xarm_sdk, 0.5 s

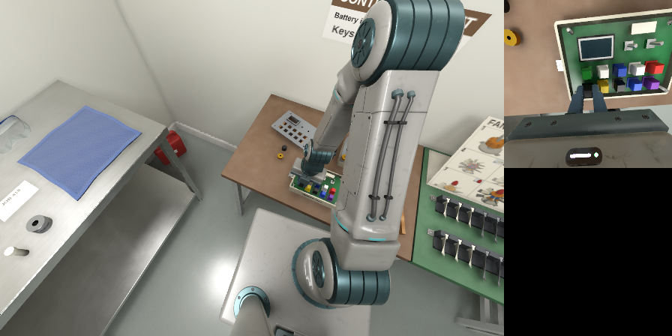R 359 95 56, 0 0 -100, -12 -99 0, 15. Base. Camera -16 172 785, 45 16 -88, 33 -94 0
arm.set_servo_cartesian([358.9, 95.2, 55.6, 180.0, -0.2, -6.8])
arm.set_gripper_position(117)
base.move(0.0, 0.0, 0.0)

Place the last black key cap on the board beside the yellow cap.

arm.set_servo_cartesian([358.5, 94.2, 46.0, 180.0, -0.2, -6.8])
arm.set_gripper_position(87)
